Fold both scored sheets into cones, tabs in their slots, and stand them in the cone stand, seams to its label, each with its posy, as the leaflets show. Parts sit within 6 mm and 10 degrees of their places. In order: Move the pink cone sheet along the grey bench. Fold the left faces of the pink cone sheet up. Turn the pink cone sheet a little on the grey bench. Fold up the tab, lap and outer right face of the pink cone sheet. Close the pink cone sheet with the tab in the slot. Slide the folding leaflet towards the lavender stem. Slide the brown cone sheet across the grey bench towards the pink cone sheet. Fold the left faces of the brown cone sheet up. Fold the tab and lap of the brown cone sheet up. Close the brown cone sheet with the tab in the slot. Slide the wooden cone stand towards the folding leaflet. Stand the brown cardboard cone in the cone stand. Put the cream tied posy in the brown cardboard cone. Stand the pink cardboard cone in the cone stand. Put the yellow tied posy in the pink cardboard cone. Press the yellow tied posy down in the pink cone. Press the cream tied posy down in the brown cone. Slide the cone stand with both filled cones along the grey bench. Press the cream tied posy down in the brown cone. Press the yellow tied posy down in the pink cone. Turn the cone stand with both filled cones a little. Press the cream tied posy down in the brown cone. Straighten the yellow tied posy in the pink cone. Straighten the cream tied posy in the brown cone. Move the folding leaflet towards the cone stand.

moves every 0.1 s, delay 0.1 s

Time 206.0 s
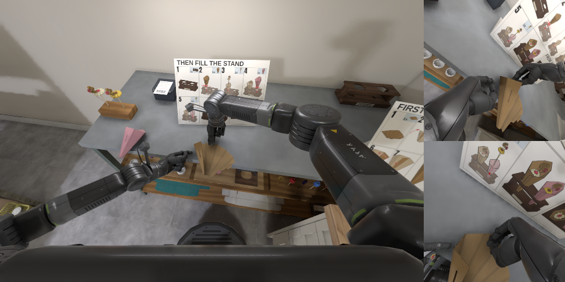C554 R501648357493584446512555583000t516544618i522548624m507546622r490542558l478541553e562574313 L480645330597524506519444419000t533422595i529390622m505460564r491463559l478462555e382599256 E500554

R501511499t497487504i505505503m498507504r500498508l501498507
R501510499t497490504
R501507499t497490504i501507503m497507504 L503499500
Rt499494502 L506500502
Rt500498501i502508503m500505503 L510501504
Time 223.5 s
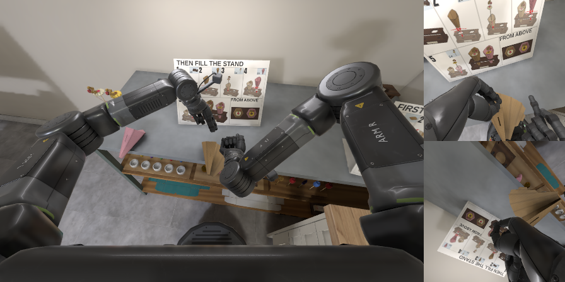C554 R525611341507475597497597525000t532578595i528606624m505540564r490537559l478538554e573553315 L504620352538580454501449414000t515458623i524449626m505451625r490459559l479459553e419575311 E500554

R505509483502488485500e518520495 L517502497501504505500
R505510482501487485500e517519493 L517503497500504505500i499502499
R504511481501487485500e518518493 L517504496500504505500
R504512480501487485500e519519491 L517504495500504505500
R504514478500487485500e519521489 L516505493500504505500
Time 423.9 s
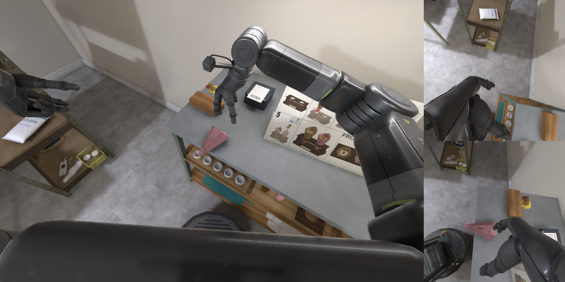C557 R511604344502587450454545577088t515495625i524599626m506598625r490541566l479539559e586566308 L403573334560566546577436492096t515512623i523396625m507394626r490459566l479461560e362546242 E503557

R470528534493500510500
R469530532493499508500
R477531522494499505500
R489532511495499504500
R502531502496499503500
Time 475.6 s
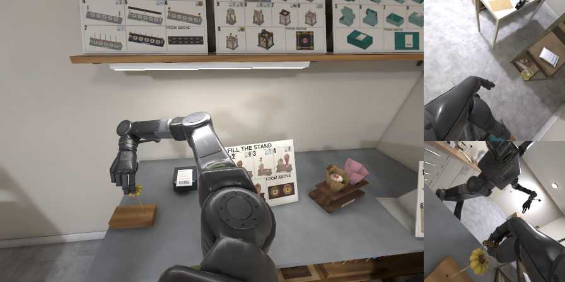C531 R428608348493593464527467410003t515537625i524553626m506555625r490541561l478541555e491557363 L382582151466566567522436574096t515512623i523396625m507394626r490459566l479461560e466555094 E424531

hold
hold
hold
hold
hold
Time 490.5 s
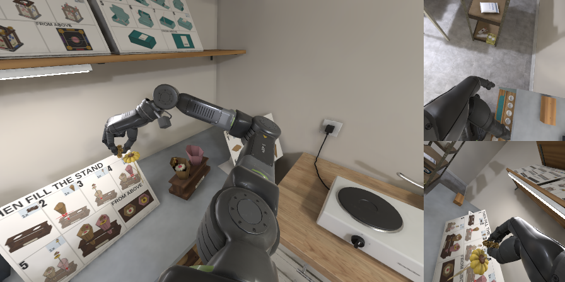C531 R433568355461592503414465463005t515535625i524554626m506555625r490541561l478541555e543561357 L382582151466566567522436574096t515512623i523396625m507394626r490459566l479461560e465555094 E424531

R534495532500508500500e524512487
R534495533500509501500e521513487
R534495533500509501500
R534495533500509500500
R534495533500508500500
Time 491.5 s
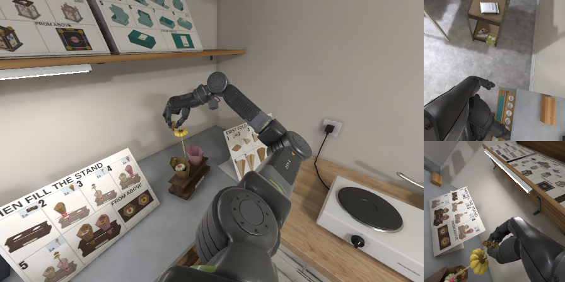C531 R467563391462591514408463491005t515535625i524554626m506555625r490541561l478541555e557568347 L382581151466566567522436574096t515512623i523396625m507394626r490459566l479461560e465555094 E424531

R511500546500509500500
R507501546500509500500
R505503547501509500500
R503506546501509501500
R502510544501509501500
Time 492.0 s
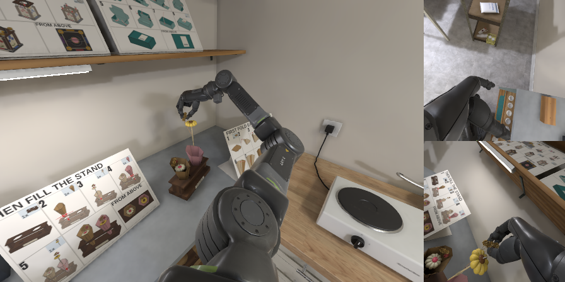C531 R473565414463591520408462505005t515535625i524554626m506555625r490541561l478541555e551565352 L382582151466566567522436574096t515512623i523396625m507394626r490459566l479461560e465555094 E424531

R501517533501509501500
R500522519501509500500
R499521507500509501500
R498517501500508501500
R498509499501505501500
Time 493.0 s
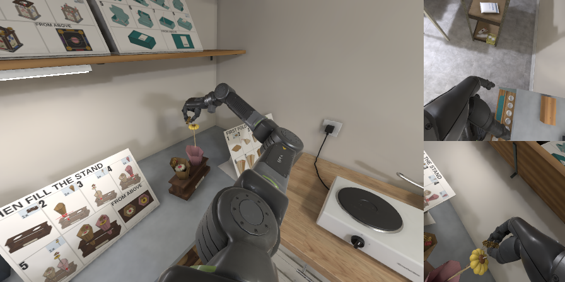C531 R474576426466590527411459521005t515535625i524554626m506555625r490541561l478541555e553566350 L382582151466566567522436574096t515512623i523396625m507394626r490459566l479461560e465555094 E424531

hold
R498498500
R498497500
hold
R499499499
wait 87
R498506499500499499500
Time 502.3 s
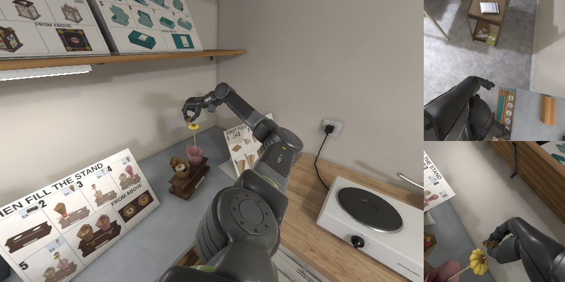C531 R474575427466590527411459521005t515535625i524554626m506555625r490541561l478541555e552566350 L382582151466566567522436574096t515512623i523396625m507394626r490459566l479461560e465555094 E424531

R497514499500498498500
R497524499500498498500
R497532499500498498500
R498540498500498499500e503511497
R498544499e503516495
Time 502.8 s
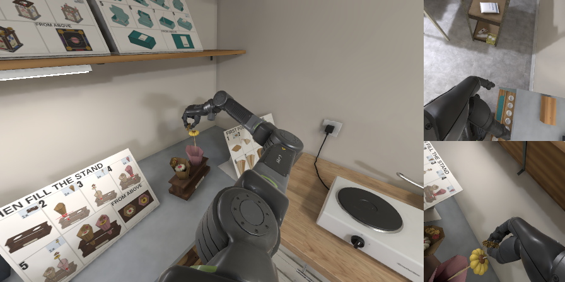C531 R473589426467591526409462518005t515535625i524554626m506555625r490541561l478541555e553568350 L382582151466566567522436574096t515512623i523396625m507394626r490459566l479461560e465555094 E424531

R498545499
R498543499
R499538499
R499531500
R499524500
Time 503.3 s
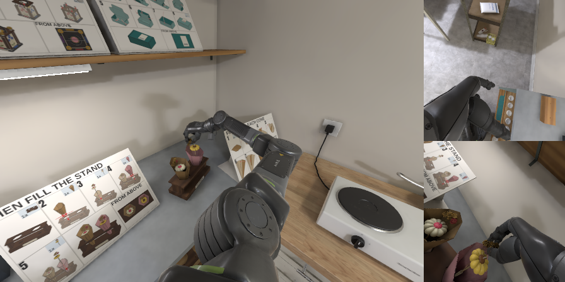C531 R473610426467591526409462518005t515535625i524554626m506555625r490541561l478541555e553575348 L382582151466566567522436574096t515512623i523396625m507394626r490459566l479461560e465555094 E424531

R499518499
R499514499
R499511499
R499508500
R499505500
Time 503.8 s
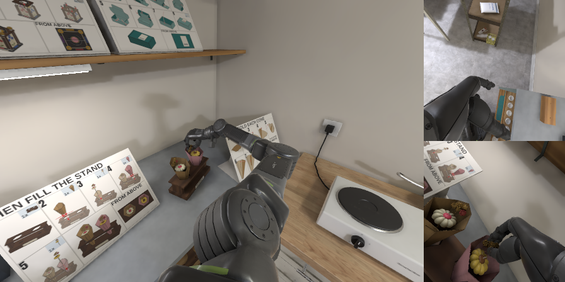C531 R473617426467591526409462518005t515535625i524554626m506555625r490541561l478541555e553578348 L382582151466566567522436574096t515512623i523396625m507394626r490459566l479461560e465555094 E424531

R499503500500500499500
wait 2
Rt501505499i499497499m500499500
Rt500501500i500499500m500499500
Rt500499500i500501500m500501500
Rt500498500i500501500m500502500
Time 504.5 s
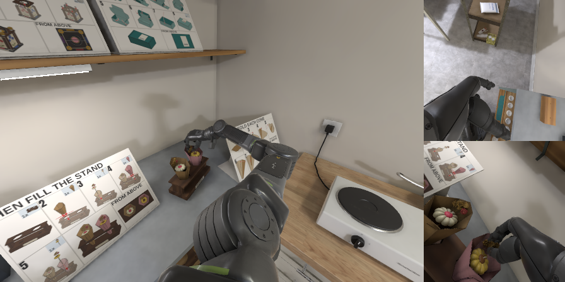C531 R473618426468591526409462518006t515535625i525555626m506555625r490541561l478541555e553578348 L382582151466566567522436574096t515512623i523396625m507394626r490459566l479461560e465555094 E424531

Rt500498500i500502500m500503500
Rt500497500i500503500m500503500
Rt500496500i500504500m500505500
Ri500504499
Rt500500499i500502500m500505501
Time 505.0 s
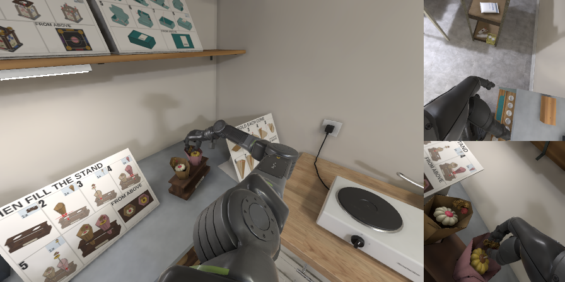C531 R473618426468591526409463518014t515530625i525559626m506558624r490541561l478541555e552578348 L382582151466566567522436574096t515512623i523396625m507394626r490459566l479461560e465555094 E424531

Rt500501500
R498496500i500499500m500504501
R496486500
R495475500
R496465500t500501500i500502500m500499500r500500501l500500501
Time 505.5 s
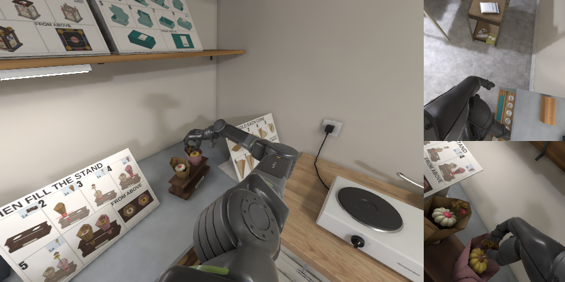C531 R472615426468591526409462518016t515531625i525560626m506563625r490541561l478541555e553576348 L382582151466566567522436574096t515512623i523396625m507394626r490459566l479461560e465555094 E424531

R497464500m500498500r500500502l500500502
R498476500t500502500i499501500
R499491500r500500502
Rr500500502l500500501
Rr500500502
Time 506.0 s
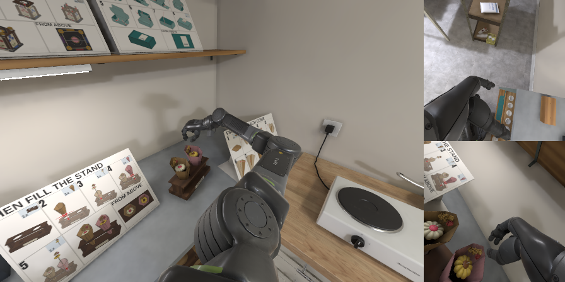C531 R472603427468591526409463518014t515533625i524561626m506561625r490541564l478541557e553572349 L382582151466566567522436574096t515512623i523396625m507394626r490459566l479461560e465555094 E424531

Rr500500502
Rl501499501
Rt500500499
hold
Rl500499501
R498499499t500495500i500504500m501504500
R497500499t500490500i500510499m501510500
R495500498500499500500t500485500i500514499m500515500
R494500497t500483500i500517500m500517500
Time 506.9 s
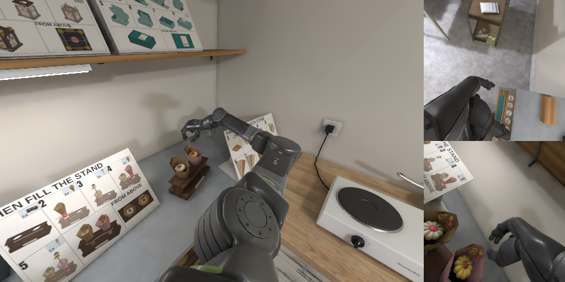C531 R472604426468591526409463518027t515526624i524568625m507568625r490541566l478539560e553572349 L382582151466566567522436574096t515512623i523396625m507394626r490459566l479461560e465555094 E424531

R494500496t500485500i500515500m500515500
R494501496m500509500
R494501496i500504500
R494500497
R495500497500499500500
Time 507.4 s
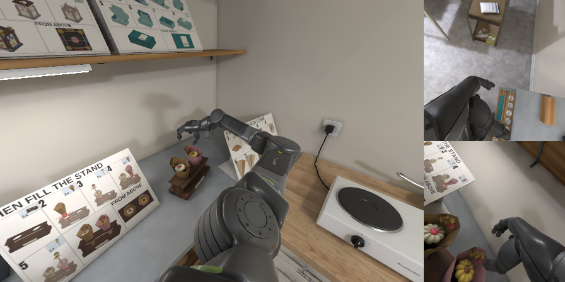C531 R469604425467591526409462517061t515509624i524585625m506585625r490541566l478539560e553572349 L382582151466566567522436574096t515512623i523396625m507394626r490459566l479461560e465555094 E424531

R496500498
R497506498
R497517499
R498524500
R499523500
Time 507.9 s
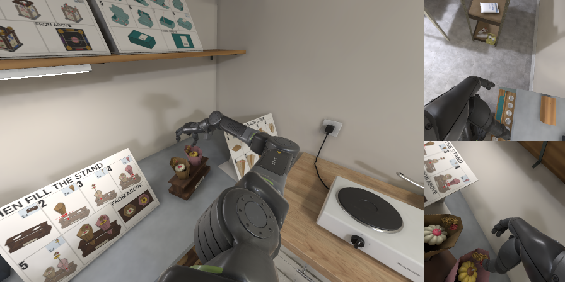C531 R468609424467591525409462516062t515509624i524585625m506585625r490541566l478539560e552574350 L382582151466566567522436574096t515512623i523396625m507394626r490459566l479461560e465555094 E424531

R500519500
R499514499
R499509500
R500504501
R501501503500501500500
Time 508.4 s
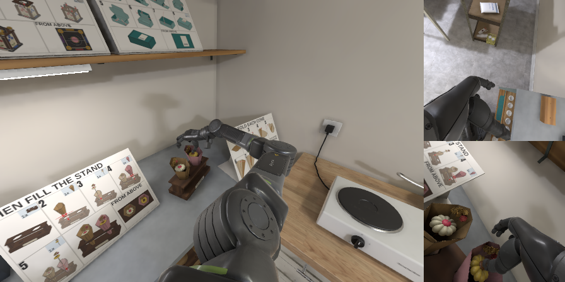C531 R468617424467591526409462516061t515509624i524585625m506585625r490541566l478539560e551576349 L382582151466566567522436574096t515512623i523396625m507394626r490459566l479461560e465555094 E424531

R501501504
R500501504500501500500t499498500
R500501503500501500500
R500501504
R500501504500501500500
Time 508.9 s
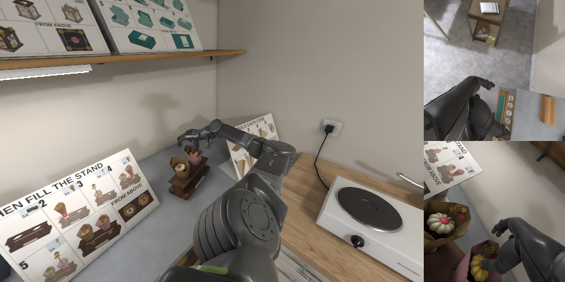C531 R469617426467591526409462518062t515509624i524585625m506585625r490541566l478539560e551576350 L382582151466566567522436574096t515512623i523396625m507394626r490459566l479461560e465555094 E424531

R500501503500501500500
Rt500499501
hold
R499498500
R499493500t501499500
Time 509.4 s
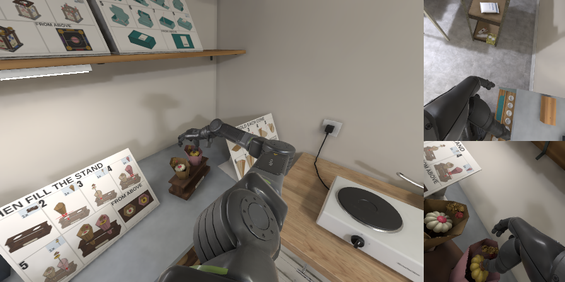C531 R469617427468591526409462519062t514508625i524585625m506585625r490541566l478539560e551575350 L382582151466566567522436574096t515512623i523396625m507394626r490459566l479461560e465555094 E424531

R499486500
R499477500
R499467500t500501500
R498462499
R498463499
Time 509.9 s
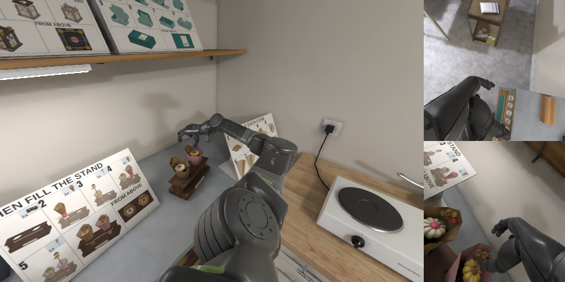C531 R469606427467591526409462519063t515508625i524585625m506585625r490541566l478539560e552571350 L382581151466566567522436574096t515512623i523396625m507394626r490459566l479461560e465555094 E424531

R499473499
R499486500
hold
hold
hold
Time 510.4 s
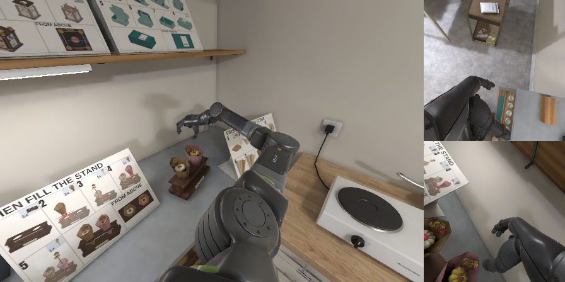C531 R469597427467591526409462519062t515508625i524585625m506585625r490541566l478539560e552569350 L382582151466566567522436574096t515512623i523396625m507394626r490459566l479461560e465555094 E424531

hold
R499504499
R499509499500498500500
R499513499500497500500
R499514499500497500500
R500512499500497499500
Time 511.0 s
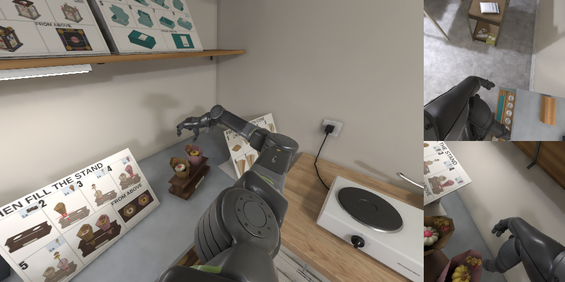C531 R469602427467591525409462516062t515508625i524585625m506585625r490541566l478539560e551571351 L382582151466566567522436574096t515512623i523396625m507394626r490459566l479461560e465555094 E424531

R500511499500497499500
R499517500
R499525500
R499525500
R499520499
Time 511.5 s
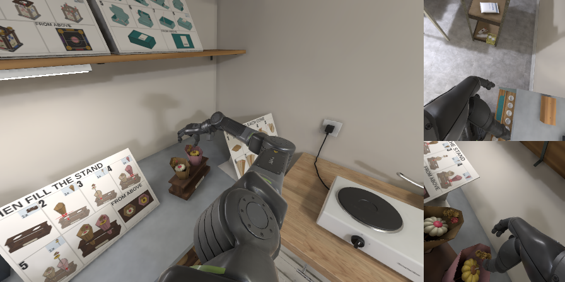C531 R470612427467591524408463514062t515508625i524585625m506585625r490541566l478539560e550574351 L382582151466566567522436574096t515512623i523396625m507394626r490459566l479461560e465555094 E424531

R499515499
R499511499500501500500
R498506501500507500500
R497502501500513500500
R498502501500511500500
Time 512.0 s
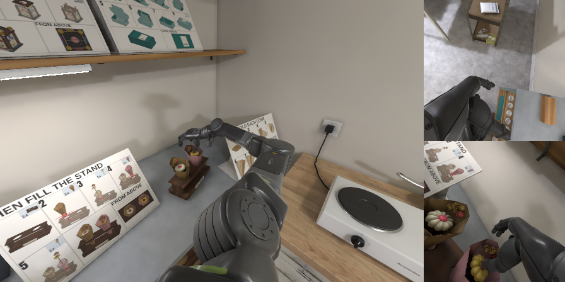C531 R469617427469591527410463522061t514509625i524585625m506585625r490541566l478539560e551574350 L382582151466566567522436574096t515512623i523396625m507394626r490459566l479461560e465555094 E424531

Rt501499499
R499499501t501498499
R499496500
R499488500t501498500
R499480499
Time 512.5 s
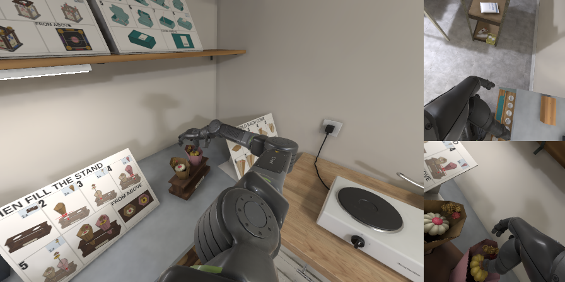C531 R469615427470591528411462526062t515508624i524585625m506585625r490541566l478539560e553572349 L382582151466566567522437574096t515512623i523396625m507394626r490459566l479461560e465555093 E424531

R498470499t500500501
R498463499
R498463499
R499469500
R499481500
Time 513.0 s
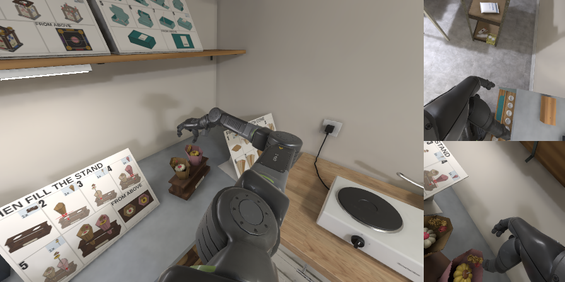C531 R469599427470591528411462525063t515508625i524585625m506585625r490541566l478539560e553567350 L382582151466566567522436574096t515512623i523396625m507394626r490459566l479461560e465555094 E424531

R499491500
hold
hold
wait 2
R494499490501499500500
R489499479e508503494
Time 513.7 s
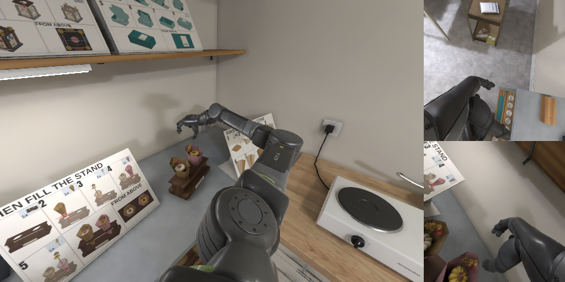C531 R469597427470591528411462525062t515508625i524585625m506585625r490541566l478539560e554567349 L382582151466566567522436574096t515512623i523396625m507394626r490459566l479461560e465555094 E424531

R484498468500498500500e510501493
R481497463500497500500
R480498461
R480498462500497500500
R482498465
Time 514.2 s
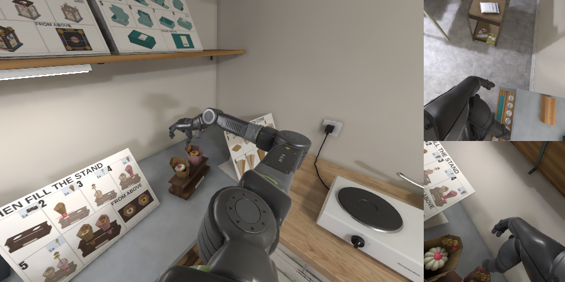C531 R461596411469591528410462522062t515508625i524585625m506585625r490541566l478539560e559565346 L382582151466566567522436574096t515512623i523396625m507394626r490459566l479461560e465555094 E424531

R485498470500498500500
R488499477499498500500
R490499482
R493499490500499500500
hold
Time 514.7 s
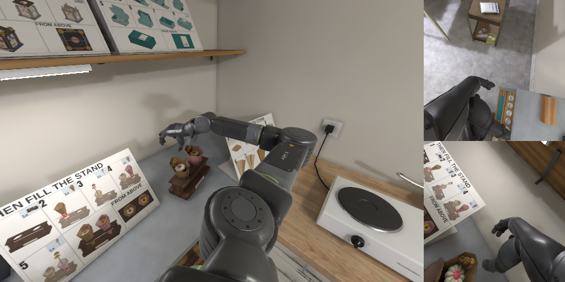C531 R455596398468591527409462519062t515508625i524585625m506585625r490541566l478539560e560562345 L382582151466566567522436574096t515512623i523396625m507394626r490459566l479461560e465555094 E424531

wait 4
R499500500
hold
hold
hold
R499506500
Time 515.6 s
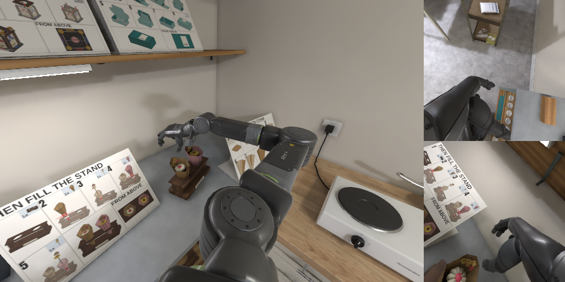C531 R455596398468591527409462519062t515508625i524585625m506585625r490541566l478539560e560562346 L382582151466566567522436574096t515512623i523396625m507394626r490459566l479461560e465555094 E424531

R499512500
R499516500
R498516500
R498514500e498504501
R499513499e499506500
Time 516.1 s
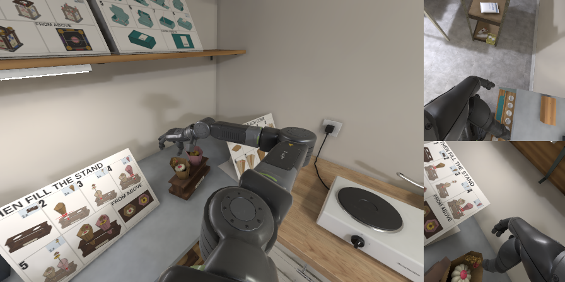C531 R454603398468591527409462519062t515508625i524585625m506585625r490541566l478539560e560563346 L382582151466566567522436574096t515512623i523396625m507394626r490459566l479461560e465555094 E424531

R499518499
R499524500
R499525500
R499521500
R499516500
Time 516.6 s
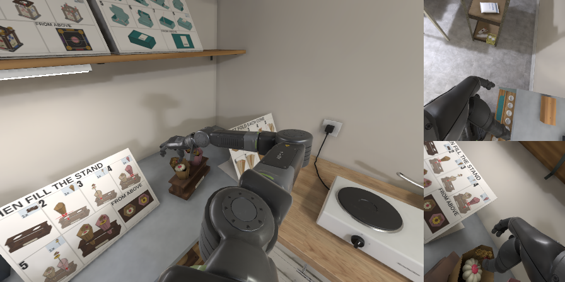C531 R454613398468591527409462519062t515508625i524585625m506585625r490541566l478539560e559564346 L382582151466566567522436574096t515512623i523396625m507394626r490459566l479461560e465555094 E424531

R499512500
R500506501500502500500
R500503503500504499500
R500503504500505499500
R500502505500505500500t500498499
